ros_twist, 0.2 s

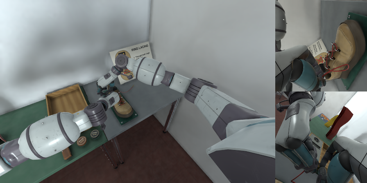R 693 -39 979, 9 21 -97, -16 97 20, 0, tips 24 47 134, 28 66 136, 9 56 79. L 661 -48 981, 85 19 -49, -23 97 -2, 0, tips 21 -49 153, 25 -68 155, 9 -54 83. Base. Head -23 45. Camera 122 -32 1537, 64 -28 -71, -40 -92 0

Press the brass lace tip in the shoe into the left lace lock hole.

right_twist: {linear: {x: 0.004, y: -0.002, z: 0.018}, angular: {x: 0.00, y: 0.00, z: 0.00}}
right_gripper: {position: 0.000}
right_thumb: {thumb_x: 0.000, thumb_y: -0.009, thumb_z: 0.001}
right_index: {index_x: 0.000, index_y: 0.013, index_z: 0.000}
right_middle: {middle_x: 0.000, middle_y: -0.005, middle_z: 0.010}
left_twist: {linear: {x: 0.000, y: 0.000, z: 0.007}, angular: {x: 0.00, y: 0.00, z: 0.00}}
left_gripper: {position: 0.000}
left_thumb: {thumb_x: 0.000, thumb_y: 0.000, thumb_z: 0.000}
left_index: {index_x: 0.000, index_y: 0.000, index_z: 0.000}
left_middle: {middle_x: 0.000, middle_y: 0.001, middle_z: -0.012}
cmd_vel: {linear: {x: 0.000, y: 0.000}, angular: {z: 0.00}}
head: {pan: 0.00, tilt: 0.00}
